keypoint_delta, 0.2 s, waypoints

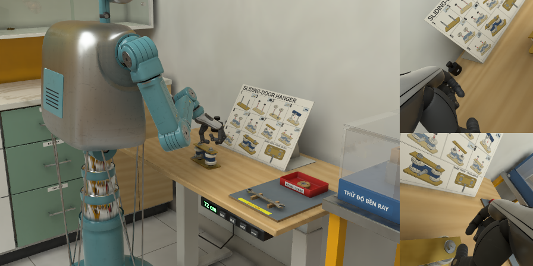R 51 655 1883, 0 100 0, 98 0 -17, 11, tips 17 28 106, 17 65 108, 7 43 74. L -158 608 2168, 0 100 0, -96 0 -29, 27, tips 16 -18 106, 17 -76 107, 6 -44 74. Base. Camera 749, 0 31 95, 100 0 0

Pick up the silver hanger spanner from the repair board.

R501500497505500501496501502t499500500i500500500m500500500 L501499497500500501500500501t500500500i500499500m500500500 B493465500
